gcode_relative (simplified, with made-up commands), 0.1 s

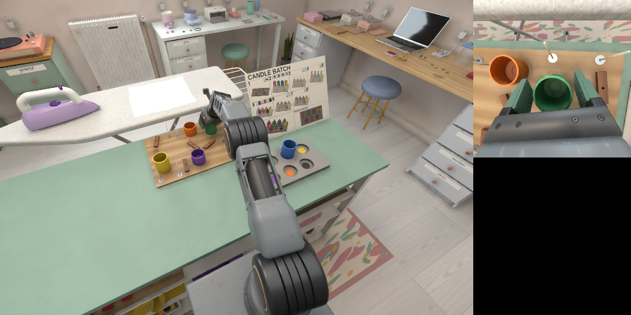R 770 -99 67, 54 11 -84, 21 -98 0, 72. Base. Head -26 48. Camera 11 132 687, 60 -29 -74, -44 -90 0

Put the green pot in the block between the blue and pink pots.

G91 G1 X0.0 Y0.0 Z0.0 A0.0 B0.0 C0.0 S45.6
